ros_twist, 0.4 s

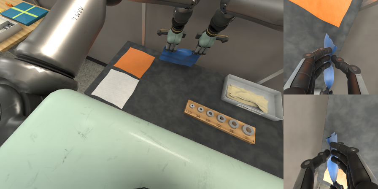R 738 -79 194, 25 5 -97, -94 -21 -25, 0, tips 0 -10 145, 23 6 146, 0 8 146, -23 6 145. L 700 83 192, 26 5 -96, 94 20 26, 0, tips 0 10 144, 23 -6 146, 0 -8 146, -23 -6 146. Base. Camera 113 33 656, 41 17 -90, 39 -92 0

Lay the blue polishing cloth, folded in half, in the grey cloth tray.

right_twist: {linear: {x: 0.003, y: -0.007, z: -0.003}, angular: {x: 0.00, y: 0.00, z: 0.00}}
right_gripper: {position: 0.000}
right_thumb: {thumb_x: 0.000, thumb_y: 0.000, thumb_z: 0.000}
right_index: {index_x: 0.000, index_y: 0.000, index_z: 0.000}
right_middle: {middle_x: 0.000, middle_y: 0.000, middle_z: 0.000}
right_ring: {ring_x: 0.000, ring_y: 0.000, ring_z: 0.000}
left_twist: {linear: {x: 0.003, y: -0.007, z: -0.001}, angular: {x: 0.01, y: 0.00, z: 0.00}}
left_gripper: {position: 0.000}
left_thumb: {thumb_x: 0.000, thumb_y: 0.000, thumb_z: 0.000}
left_index: {index_x: 0.000, index_y: 0.000, index_z: 0.000}
left_middle: {middle_x: 0.000, middle_y: 0.000, middle_z: 0.000}
left_ring: {ring_x: 0.000, ring_y: 0.000, ring_z: 0.000}
cmd_vel: {linear: {x: 0.058, y: -0.199}, angular: {z: -0.189}}
